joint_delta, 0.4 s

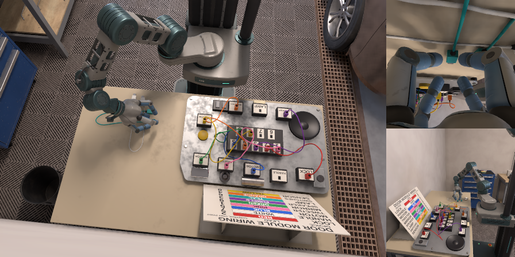R joints 73 -32 38 104 -48 63 -152, 388 -213 40, -15 60 -79, -83 36 43, 42, tips 0 -31 157, 31 0 157, 0 30 158, -30 0 157. Torso joints 593. Base. Camera 830 6 1074, -38 -3 -93, -11 99 1

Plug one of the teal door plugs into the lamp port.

R510503483537501465529499i500500500m500499500r501500500 B500500500
